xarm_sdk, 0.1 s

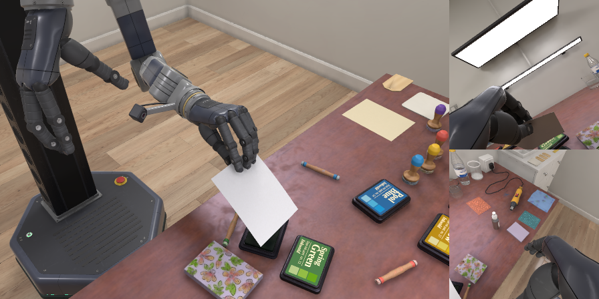R 557 -111 1050, 26 35 -90, 21 -93 -31, 96, tips 15 -12 123, 21 106 124, 4 106 125, -13 107 122, -28 104 102. L 649 78 893, 79 -12 -61, -61 -2 -79, 0, tips 15 -38 125, 21 -51 126, 4 -50 125, -13 -47 122, -27 -49 109. Camera 1000 -292 1370, -55 52 -66, 70 72 -1
right.set_servo_cartesian([557.5, -110.8, 1050.4, -161.2, -18.1, 6.5])
right.set_gripper_position(850)
right.move_thumb(14.9, -12.0, 123.1)
right.move_index(21.1, 105.6, 124.2)
right.move_middle(3.9, 106.3, 125.3)
right.move_ring(-12.6, 106.7, 121.6)
right.move_little(-28.2, 104.3, 102.2)
left.set_servo_cartesian([649.0, 77.7, 892.7, -127.4, -5.0, -94.8])
left.set_gripper_position(0)
left.move_thumb(14.8, -38.1, 125.4)
left.move_index(21.4, -50.6, 125.5)
left.move_middle(3.6, -50.1, 125.4)
left.move_ring(-12.7, -47.1, 121.7)
left.move_little(-27.2, -48.6, 109.4)

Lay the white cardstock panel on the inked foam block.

right.set_servo_cartesian([557.4, -111.0, 1050.6, -161.1, -18.2, 6.5])
left.set_servo_cartesian([656.2, 35.7, 880.8, -123.6, -4.2, -95.6])
left.move_thumb(15.9, -48.7, 122.1)
left.move_index(20.5, -44.1, 123.1)
left.move_middle(3.8, -48.4, 125.4)
left.move_ring(-12.6, -46.4, 121.9)
left.move_little(-27.1, -48.5, 109.4)
